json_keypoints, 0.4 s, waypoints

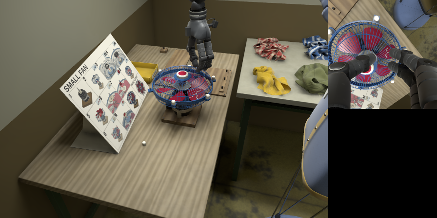R 598 -119 254, -7 8 -99, -75 65 10, 26, tips 0 -25 177, 15 23 178, -15 23 178. Base. Camera 316 779 782, 34 -70 -62, -91 -41 -4
{"arm": {"points": [606.3, -128.5, 373.1, 615.0, -134.4, 251.4, 580.3, -104.5, 256.2], "thumb": [0.0, -25.2, 176.9], "index": [15.2, 23.4, 177.9], "middle": [-15.2, 23.2, 177.9]}, "base": [0.0, 0.0, 0.000]}

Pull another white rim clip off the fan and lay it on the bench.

{"arm": {"points": [561.1, -204.5, 318.8, 569.5, -210.3, 197.0, 531.0, -184.8, 202.0], "thumb": [0.0, -25.6, 176.8], "index": [15.2, 23.3, 177.9], "middle": [-15.2, 23.4, 177.9]}, "base": [0.0, -0.2, 0.000]}
